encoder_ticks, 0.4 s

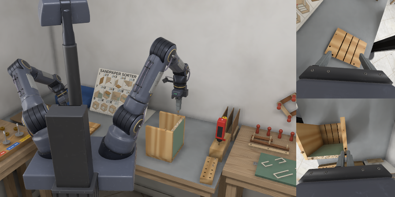R joints 32 13 0 101 -20 57 -88, 367 -449 233, 0 0 -100, 91 -42 0, 6. L joints 23 58 22 72 -10 67 -91, 534 174 110, -21 -51 -83, -98 6 21, 90. Torso joints 581. Base. Camera -1152 -315 1019, 90 2 -43, 2 -100 0
2407,2193,2043,3200,1820,2695,1051,6,2306,2711,2304,2862,1931,2809,1014,90,581,0,0,2048

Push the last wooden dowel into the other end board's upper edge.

2407,2193,2043,3200,1820,2695,1051,0,2400,2797,2359,2786,1885,2858,707,90,581,0,0,2048
